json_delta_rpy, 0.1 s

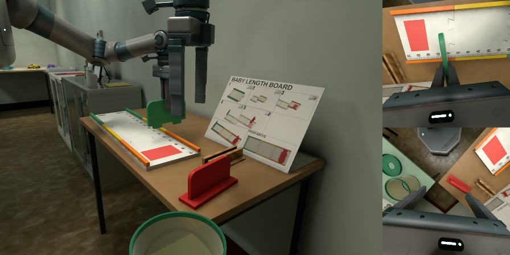R 457 -279 269, 0 0 -100, 76 65 0, 128. L 602 180 153, 1 -1 -100, -17 98 -1, 12. Base. Camera 204 -730 383, 47 83 -31, 87 -49 1

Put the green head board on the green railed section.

{"left": {"position": {"x": -6.4, "y": 23.0, "z": 0.3}, "rotation": {"roll": -0.1, "pitch": -0.1, "yaw": -0.2}, "grip": 0.00}}
